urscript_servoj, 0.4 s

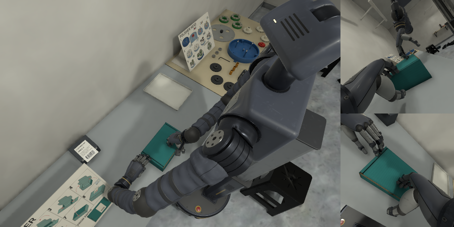R joints 11 1 -77 98 -11 -94 77, 251 104 102, -25 1 -97, 97 -1 -25, 73, tips 15 2 125, 21 93 125, 4 86 125, -12 92 122, -28 93 108. L joints 29 42 -83 38 -10 87 35, 344 262 61, -3 -69 -72, -2 72 -69, 55, tips 15 -13 124, 21 -81 125, 4 -85 126, -12 -78 121, -27 -83 109. Torso joints 911. Base. Camera 125 469 1077, 24 -47 -85, -83 -55 6
servoj([0.1879, 0.0230, -1.3493, 1.7102, -0.1966, -1.6414, 1.3436]) # right
rq_move(61) # right
set_thumb([0.015, 0.002, 0.125]) # right
set_index([0.021, 0.093, 0.125]) # right
set_middle([0.004, 0.086, 0.125]) # right
set_ring([-0.012, 0.092, 0.122]) # right
set_little([-0.028, 0.093, 0.108]) # right
servoj([0.5070, 0.7341, -1.4565, 0.6673, -0.1807, 1.5116, 0.6162]) # left
rq_move(109) # left
set_thumb([0.015, -0.013, 0.124]) # left
set_index([0.021, -0.081, 0.125]) # left
set_middle([0.004, -0.085, 0.126]) # left
set_ring([-0.012, -0.078, 0.121]) # left
set_little([-0.027, -0.083, 0.109]) # left
set_torso([0.911])
set_base([0.000, 0.000, 0.0000])

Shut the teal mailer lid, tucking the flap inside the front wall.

servoj([0.1839, 0.0165, -1.3479, 1.6741, -0.1915, -1.6188, 1.3463]) # right
rq_move(57) # right
set_index([0.021, 0.092, 0.126]) # right
set_middle([0.004, 0.091, 0.125]) # right
set_little([-0.028, 0.094, 0.108]) # right
servoj([0.5056, 0.7178, -1.4610, 0.6359, -0.1907, 1.4950, 0.6086]) # left
rq_move(150) # left
set_index([0.020, -0.062, 0.123]) # left
set_middle([0.005, -0.053, 0.114]) # left
set_ring([-0.016, -0.109, 0.118]) # left
set_torso([0.910])
set_base([0.000, 0.000, -0.0001])
